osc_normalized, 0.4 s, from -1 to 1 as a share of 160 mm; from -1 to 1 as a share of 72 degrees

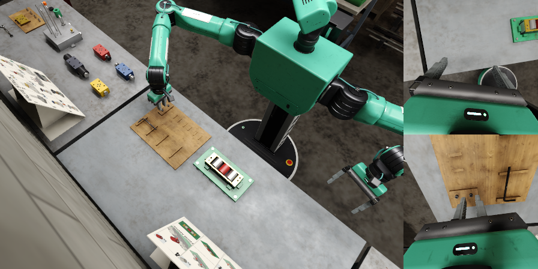R 483 -389 53, 1 0 -100, 100 7 1, 22. L 359 438 196, 49 -15 -86, -31 -95 -1, 110. Base. Camera 917 257 1084, -38 -33 -86, -69 72 2

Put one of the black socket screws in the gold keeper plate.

[0.006, 0.005, -0.138, 0.000, 0.000, 0.000, 0.60, 0.000, 0.000, 0.000, 0.000, 0.000, 0.000, -1.00, 0.000, 0.000, 0.000]
